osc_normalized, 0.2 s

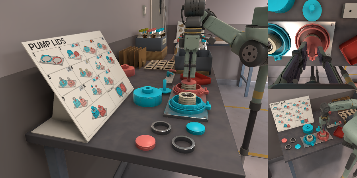R 512 34 101, 0 0 -100, -27 -96 0, 26. Base. Camera 712 797 315, 4 -94 -35, -100 -3 -2

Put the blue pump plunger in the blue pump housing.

[0.000, 0.000, 0.138, 0.000, 0.000, 0.000, 0.47, 0.000, 0.000, 0.000]
